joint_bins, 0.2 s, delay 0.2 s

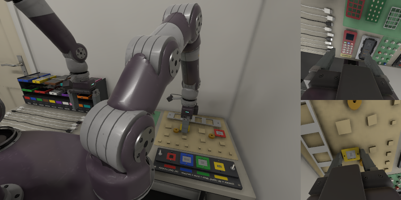R joints 19 45 6 97 0 31 75, 469 -331 19, 0 0 -100, -100 7 0, 59. L joints -20 10 7 129 0 34 20, 332 92 143, 0 0 -100, 0 -100 0, 94. Torso joints 651. Base. Camera -128 -286 438, 88 19 -44, 22 -98 1

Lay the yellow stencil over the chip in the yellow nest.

128 126 128 129 128 129 128 126 128 128 128 128 128 128 128 255 128 128 128 128
